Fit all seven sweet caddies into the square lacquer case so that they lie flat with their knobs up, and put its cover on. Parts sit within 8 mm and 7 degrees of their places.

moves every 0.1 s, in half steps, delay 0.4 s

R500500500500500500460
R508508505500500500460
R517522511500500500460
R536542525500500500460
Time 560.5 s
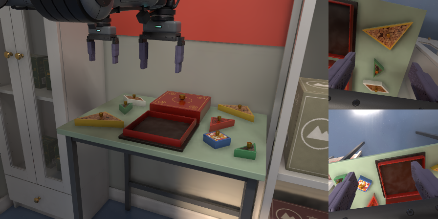C520 R497542437500600500407500536094e466496352 L440550508500600500407500536094e378493442

R559562540500500500462
R578560552
R590542559
R596524561
R598508563
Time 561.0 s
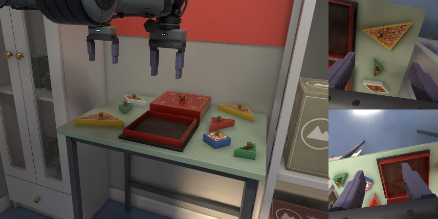C520 R503549441500600500407500536057e466497356 L440550508500600500407500536094e378493442

R598500563
R598498561
R590498559
R582498554
R563498541
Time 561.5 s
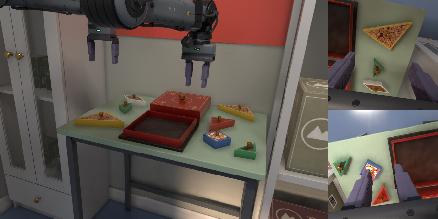C520 R531557459499600500407500536040e479498385 L440550508500600500407500536094e378493442

R542498525
R521500512
hold
R500500502
hold
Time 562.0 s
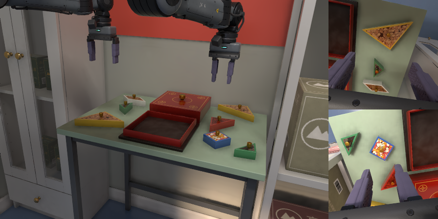C520 R550557471500600500407500536040e494492401 L440550508500600500407500536094e378493442

hold
R500504500 L500504500
R500512500e498514498 L500512500e500512500
R500524500e498528498 L500524500e500526500
R498536500e498538498 L500536500e500538500
R500546500e500540500 L500544500e500540500
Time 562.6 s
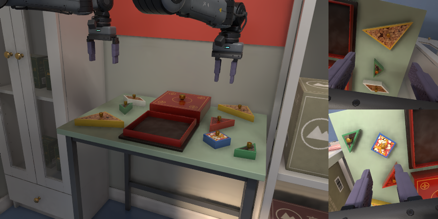C520 R551557472500600500407500536040e495492402 L440550508500600500407500536094e378493442

R500552500e500540500 L500550500e500542500
R500548500e500540500 L500550500e500540500
R500542500e500540498 L500544500e500540500
R500536500e500542498 L500538500e500540500
R500538500e498542498 L500538500e500542500
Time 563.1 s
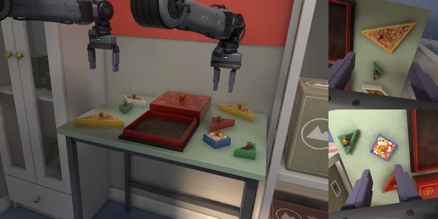C520 R551567472500600500407500536040e494499402 L440559508500600500407500536094e379501442

R500540500e498542500 L498540500e500542500
R500542500e500542500 L498542500e500542500
R500544500e500542500 L500544500e500542500
R500542500e500542500 L500542498e500542500
R500540500e500542500 L500540500e500542500
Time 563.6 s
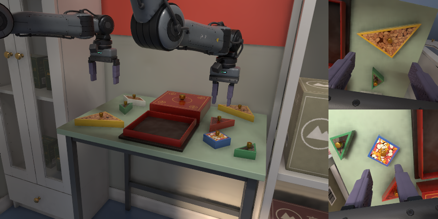C520 R551578472500600500407500536040e495510402 L440571508500600500407500536094e379512442

R500540500e500542498 L500540500e500542500
R500540500e500542498 L500540500e500542500
R500540500e498542500 L500540500e500542500
R500536500e498542500 L500536500e500542500
R500526500e498538498 L500526500e500538500
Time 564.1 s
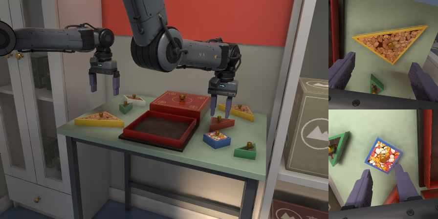C520 R551590472500600500407500536040e495522402 L440583508500600500406500535094e378524442

R500514500e500522498 L500512500e500522500
Re500506500
hold
hold
L500502500
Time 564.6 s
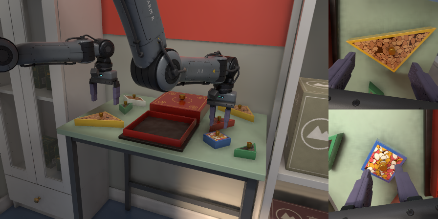C520 R551599471500600500407500536040e494533402 L440592508500600500407500536094e378535442

hold
R500508500
R500522498
R500530498
R500532498500500498486
R500528500
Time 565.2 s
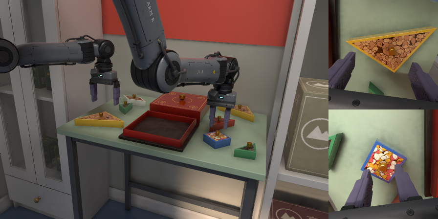C520 R551599472500600500407500536040e494534402 L440592508500600500407500536094e378536442

R500522500
R502512500
hold
hold
R498500500500500500474
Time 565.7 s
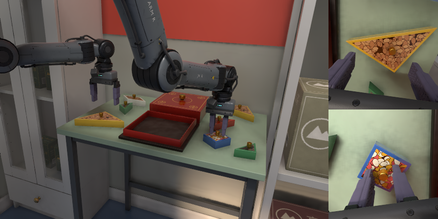C520 R551607471501600500407501536027e495534402 L440592508500600500407500536094e379536442

hold
hold
hold
R498498500
R494486502
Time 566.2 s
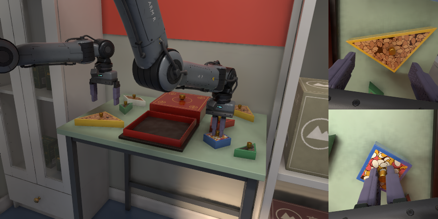C520 R551608471501600500407501536015e495534402 L440592508500600500407500536094e378536442

R483470507500502500500
R463448515
R442432524500502500500
R424438531500504502500 L500500500
R415452534500506502500
R413474536500506500500
R413494534500504500500
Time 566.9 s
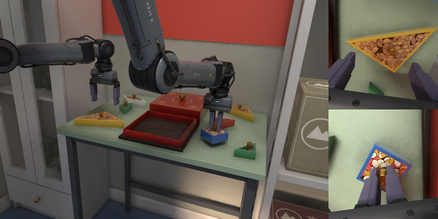C520 R545599474501600500407501537015e491536400 L440592508500600500407500536094e379536442

R417512532500504502500
R426522529500504500500
R448524522
R469522512500502500500
R488510505
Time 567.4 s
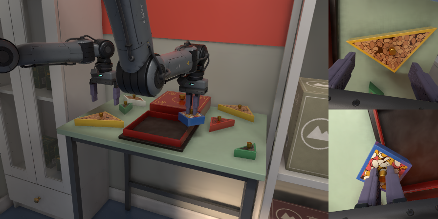C520 R524591482501600500409501541015e485537400 L440592508500600500407500536094e379536442

R496502502
hold
hold
R500502502
R500504502500498502500
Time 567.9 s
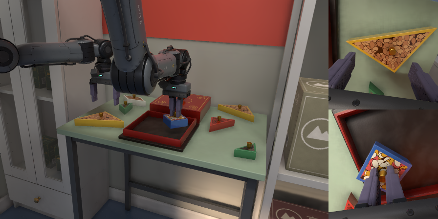C520 R512596487501600500410501543015e482537402 L440592508500600500407500536094e379536442

R500510502
R500518500
R500524498
R500526498
R502524500
R502518500
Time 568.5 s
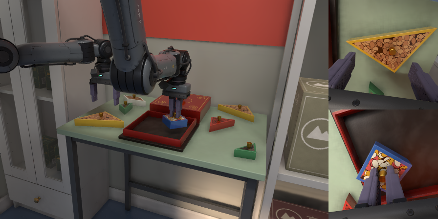C520 R512597488500600500409500542015e482536403 L440592508500600500407500536094e379536442

R500512500
R500508500502500500516
hold
hold
R500502500
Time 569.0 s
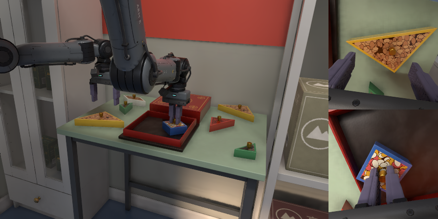C520 R512604487500600500409500542015e481536403 L440592508500600500407500536094e379536442

hold
hold
R500498500
R500486500
R500472500
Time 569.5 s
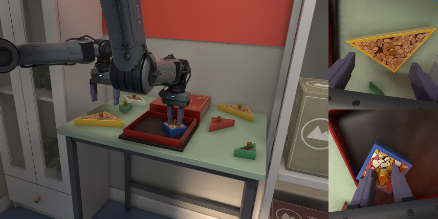C520 R512605487500600501409500542031e481536403 L440592508500600500407500536094e379536442

R502468500
R506472496
R523482486498498500500
R544494473500496500500
R569500461500494500500
R588500448500492500509
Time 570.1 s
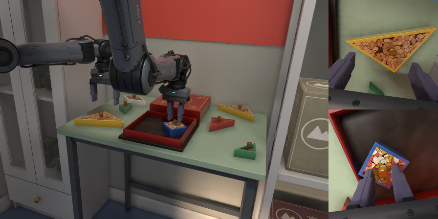C520 R512600487500600501409499542031e481536402 L440592508500600500407500536094e379536442

R600500443500488500500
R603500439500486500500
R603500441500486500500
R603500441500486500500
R603500441500486498500
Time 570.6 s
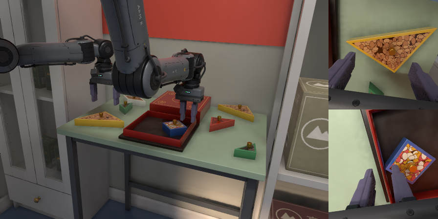C520 R529598477500600501407499537031e486537398 L440592508500600500407500536094e379536442

R601500441500488498500
R594500445498490500500
R584498454500492500500
R561504466
R536508479500498498500
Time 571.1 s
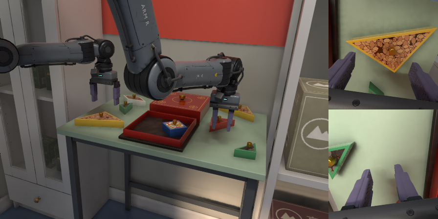C520 R554598462500600501403499525040e493536396 L440592508500600500407500536094e379536442

R515508489
hold
R500500500
hold
R500502500
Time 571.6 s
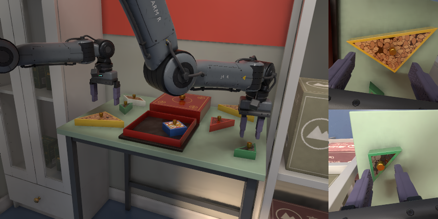C520 R574599451500600501402500519040e502533396 L440592508500600500407500536094e379536442

R500514500498500500500
R500526500
R500532500
R500530500500500500486
R500524500
R500516502500500500460
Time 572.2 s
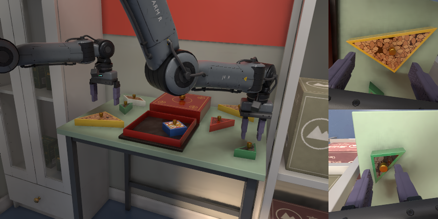C520 R574600450500600500402500519040e503533396 L440592508500600500407500536094e379536442

R500508502
R500502500
hold
R500498500
R496484502500504500500
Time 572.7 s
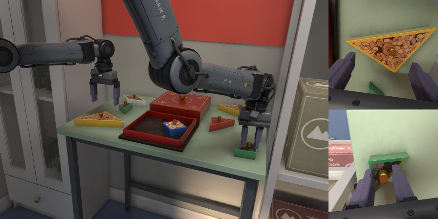C520 R574608450500600500402500519026e505532396 L440592508500600500407500536094e379536442

R490464503500514500500
R475440508500532500500
R461426513500552500500
R442438522500572500500
R428462527500586502500
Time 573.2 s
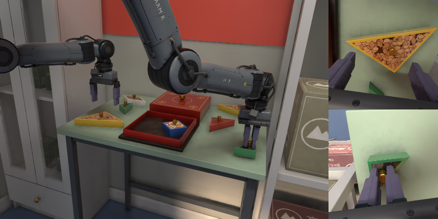C520 R574605450500600500402500522015e505532396 L440592508500600500407500536094e379536442

R418484528500594502500
R416496530500596502500
R416500530500596500500
R416500530500596500500
R416500530500596502500
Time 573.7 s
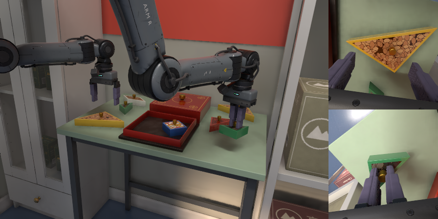C520 R559591456500600500434500575015e494536394 L440592508500600500407500536094e379536442

R416500530500596502500
R418500530500594500500
R420500528500594500500
R432508525500586502500
R446518520500572502500
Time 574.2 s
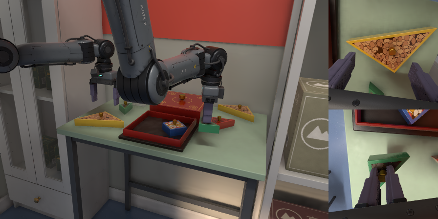C520 R536591464500600500520500598015e488538391 L440592508500600500407500536094e379536442

R463524513500550500500
R475526508500530500500
R490516503500514500500
hold
hold
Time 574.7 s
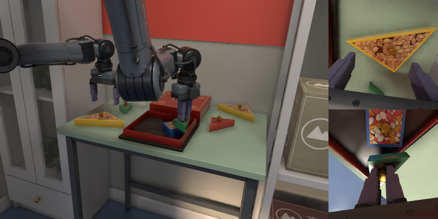C520 R518593471500600501583500556015e486538394 L440592508500600500407500536094e379536442

hold
hold
R500502498
R500506496498500500500
R500512496
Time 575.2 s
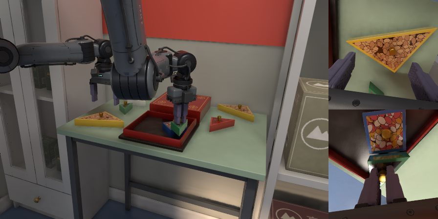C520 R515596472500600500588500548015e483538396 L440592508500600500407500536094e379536442

R502518500
R500524500
R498526500
R498524500
R500518500
R502512500
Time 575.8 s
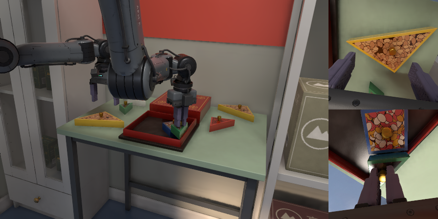C520 R516600471500600500588501548015e481538397 L440592508500600500407500536094e379536442

R502508500500502500517
hold
hold
hold
R498498500
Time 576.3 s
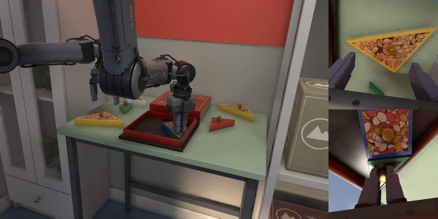C520 R516605471500600500588500548015e476538399 L440592508500600500407500536094e379536442

R500484500
R500468500
R494446504500496500500
R483436507500490500500
R479450507500488500500
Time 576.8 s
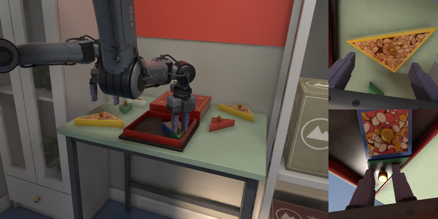C520 R515604471500600500588501547032e476538399 L440592508500600500407500536094e379536442

R477472506500490500500
R484490505500494502500
hold
hold
hold
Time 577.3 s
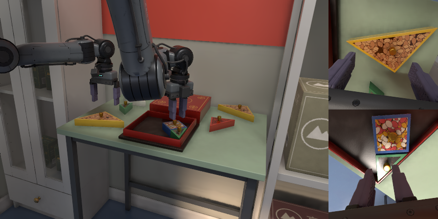C520 R512591473501600500585500553032e487538395 L441592508500600500407500536094e379536442

B502498496
B509491483
R504498500 B519482466
R512496501500500498500 B527473451
B533467441
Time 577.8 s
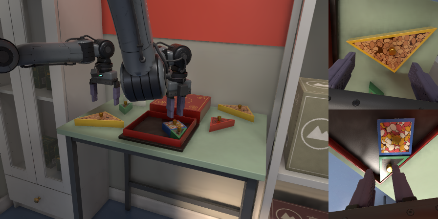C520 R511591473500600500584500554032e488538394 L440592508500600500407500536094e379536442

B535464435
R500500500 B534465436
B530469443
B524475454
B517483469
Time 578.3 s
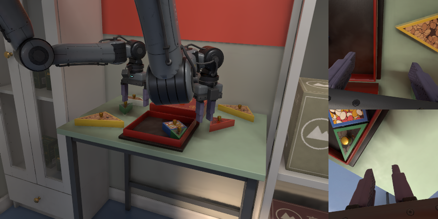C520 R541591462500600500592500540032e503538389 L477592508500600500414500551094e401536452

B507493486
hold
hold
hold
hold
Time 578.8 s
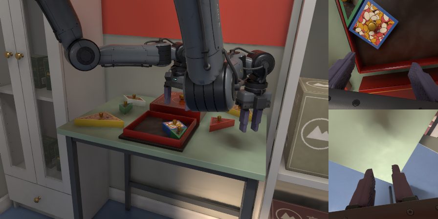C520 R571590445500600500597500523032e521538379 L516592502500600500424500565094e434536460

hold
hold
hold
hold
L486500501500500500460
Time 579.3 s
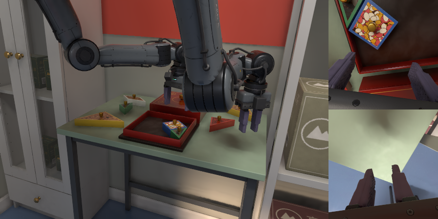C520 R569591446500600500597500523032e521538379 L514592502500600500424500565094e434536460

L468500502500500500460
L440502504500500500460
L415500506
L395500506
L387500506500500502460
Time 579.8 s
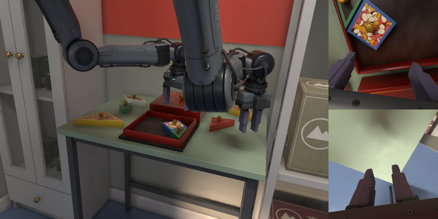C520 R569591446500600500597500523032e522538379 L511592502500600500424500565094e431537459

L385502508500502502467
L385502508
L383500508
L383500508
L385502508
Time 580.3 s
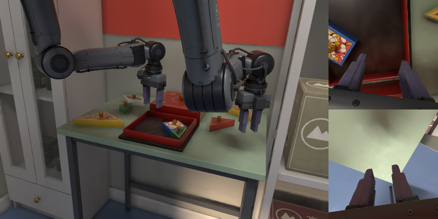C520 R569591446500600500597500523032e521538379 L486592504500600500424500565054e416541451

L385504508
L393518506
L405530505
L433532505
L460526503
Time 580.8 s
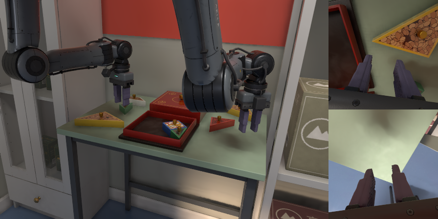C520 R569591446500600500597500523032e521538379 L454592507500600500424500565040e403540435

L484514503
L496504502
hold
hold
L500512498
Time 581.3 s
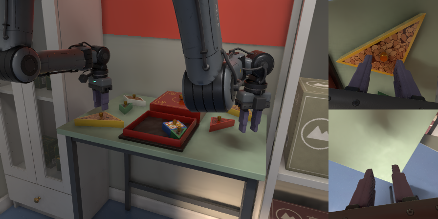C520 R569591446500600500597500523032e521538379 L435599508500600500424500565040e400538425

L500526498
L500532498
L502530500500500498486
L500524500
L500516500500500500460
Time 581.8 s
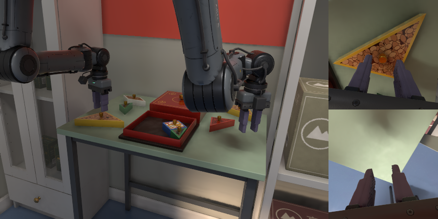C520 R569591446500600500597500523032e521538379 L435601508500600500424500565040e400538426

L500508500
hold
hold
L500498500
L504484498
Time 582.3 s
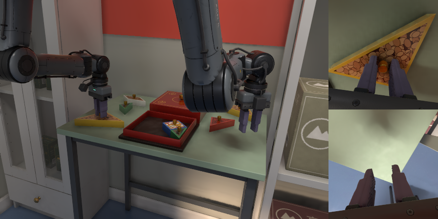C520 R569591446500600500597500523032e522538379 L435608508500600500424500565017e398539427

L510464495500502500500
L531440484500506500500
L556426470500508500500
L583438456500512500500
L602460445500516500500
L611480440500518500500
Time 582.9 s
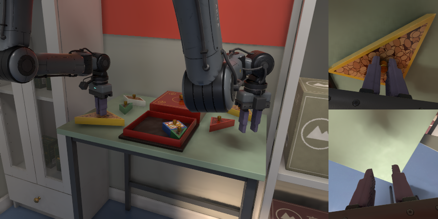C520 R569591446500600500597500523032e522538379 L437602507500600500425500566015e399538426

L611492440500520500500
L613498440498522498500
L613502440498522498500
L607510442500518500500
L594518449500514500500
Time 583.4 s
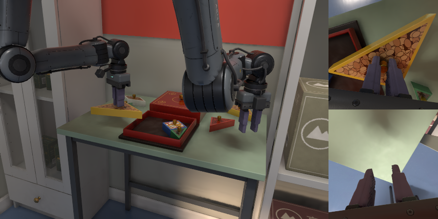C520 R569591446500600500597500523032e522538379 L462590493499600501435499576015e396540433

L569524465498510498500
L544524477498506498500
L519516489
hold
hold
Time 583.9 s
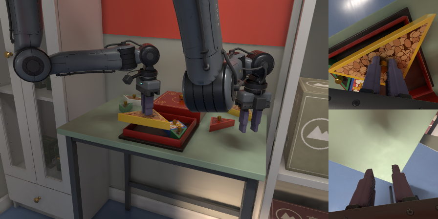C520 R569591446500600500597500523032e522538379 L487593479499600501448499585015e405541443

hold
L502500500
L502504502
L502510502
L500516502
